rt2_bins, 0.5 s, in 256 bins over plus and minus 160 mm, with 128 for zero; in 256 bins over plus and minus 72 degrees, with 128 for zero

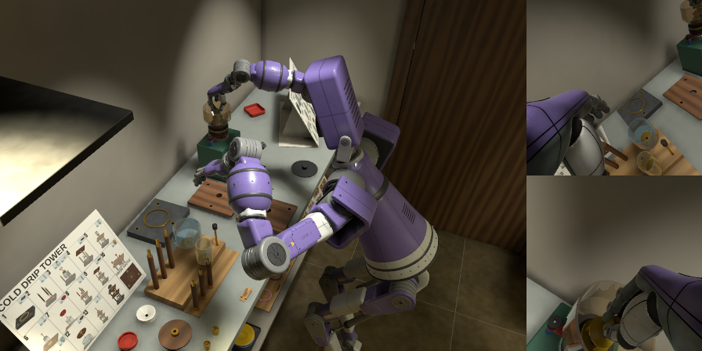R 704 -257 304, 2 1 -100, 100 -1 2, 2, tips 15 38 124, 24 54 125, 6 55 125, -11 43 55. L 419 253 384, 0 0 -100, -99 15 0, 96, tips 15 24 116, 21 -118 117, 4 -119 118, -12 -119 114. Base. Camera -114 1182 1313, 30 -71 -64, -92 -40 1

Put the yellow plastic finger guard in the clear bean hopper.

0 129 128 119 127 127 128 255 128 128 128 128 128 128 128 128 128 128 128 128 128 128 128 128 128 128 0 128 128 128 128 128 128 128 128 128 128 128 128 128 128 128
